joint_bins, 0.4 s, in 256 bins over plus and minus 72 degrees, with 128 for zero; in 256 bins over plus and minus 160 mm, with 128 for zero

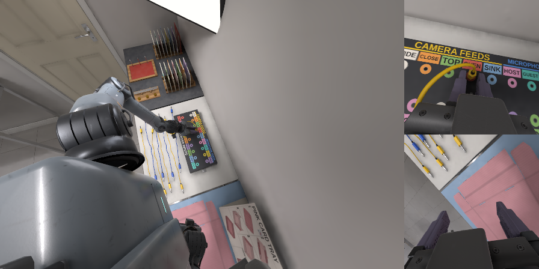R joints -48 14 -32 132 -20 -90 -1, 39 -55 228, -22 17 -96, 78 -57 -28, 94. L joints -9 62 -62 83 25 -5 65, 312 440 77, 68 -10 -72, -14 -99 0, 23. Torso joints 706. Head 64 68. Camera 185 51 994, 16 34 -93, 90 -44 0

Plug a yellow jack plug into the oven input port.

128 128 128 128 128 128 128 255 115 155 127 156 131 123 130 62 128 128 128
